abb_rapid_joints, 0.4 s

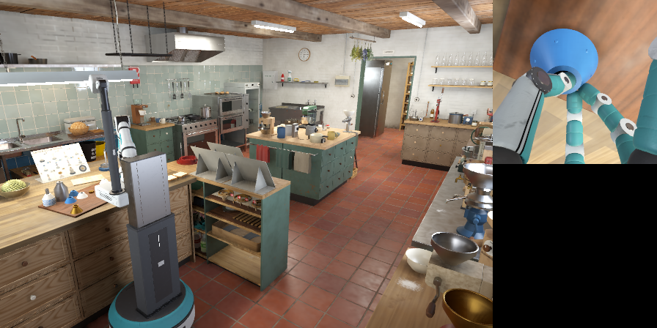R joints 25 42 100 0 37 -15, 557 -228 50, 1 0 -100, 98 -18 1, 7, tips 0 -11 146, 110 -36 132, 7 9 146, -8 10 146, -112 -36 130. Torso joints 795. Base. Camera -1758 1084 975, 59 -75 -30, -78 -62 0
MoveAbsJ [24.8,42.0,100.2,0.2,37.5,-14.8], vmax, fine, tool0;
g_MoveTo 7.4;
Set_thumb [0.0,-11.2,146.1];
Set_index [109.8,-35.6,132.1];
Set_middle [7.0,9.4,146.4];
Set_ring [-7.5,9.6,146.2];
Set_little [-111.7,-36.2,130.4];
Set_torso [794.8];
Set_base [0.0,0.0,0.0];

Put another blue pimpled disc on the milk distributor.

MoveAbsJ [24.8,36.4,100.8,0.2,42.4,-14.7], vmax, fine, tool0;
g_MoveTo 0.0;
Set_thumb [0.0,-5.2,142.8];
Set_index [100.7,-32.5,139.7];
Set_middle [2.0,3.6,142.2];
Set_ring [-3.3,5.0,142.7];
Set_little [-100.9,-32.6,139.4];
Set_base [-0.2,0.0,0.0];
